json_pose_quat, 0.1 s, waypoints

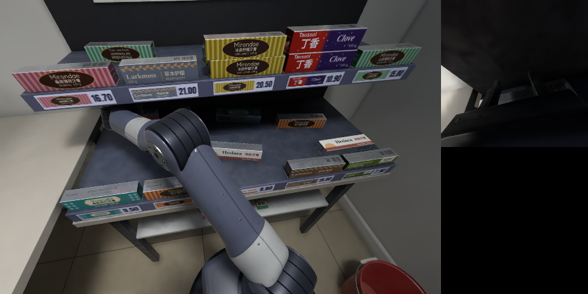R 724 396 75, 92 6 -38, 5 -100 -3, 60. Base. Head -10 46. Camera 21 141 493, 69 -12 -72, -17 -99 0
{"arm": {"position": [0.724, 0.396, 0.075], "rotation": [0.027, -0.831, -0.012, -0.555], "gripper": 0.060}, "base": [0.000, 0.000, 0.000], "head": [-0.170, 0.799]}

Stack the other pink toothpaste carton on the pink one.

{"arm": {"position": [0.733, 0.396, 0.075], "rotation": [0.017, -0.830, -0.021, -0.557], "gripper": 0.059}, "head": [-0.164, 0.800]}
